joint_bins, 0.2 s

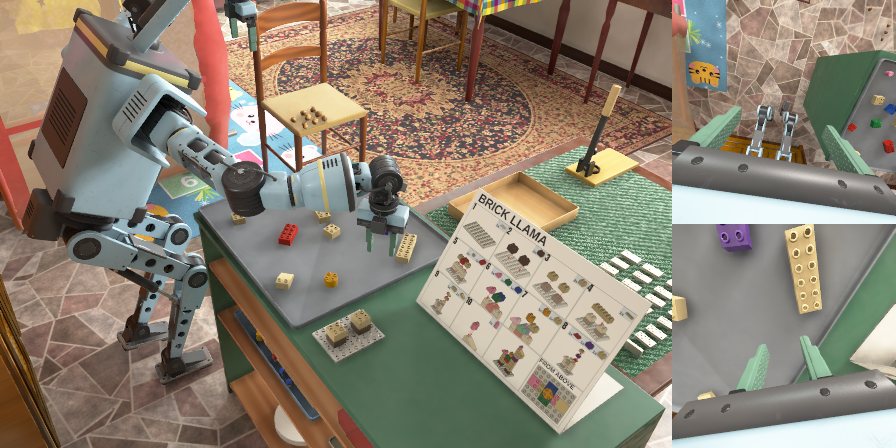R joints 75 83 -32 59 80 -97 -65, 393 -745 66, 0 0 -100, 62 -79 0, 43. L joints 156 14 -87 89 123 -101 79, 433 18 316, 0 0 -100, 0 -100 0, 110. Torso joints 332. Base. Camera -316 -1636 1036, 43 66 -62, 84 -55 0

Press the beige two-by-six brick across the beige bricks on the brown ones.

127 129 128 128 130 129 127 100 129 127 128 128 128 128 129 255 128 143 138 128
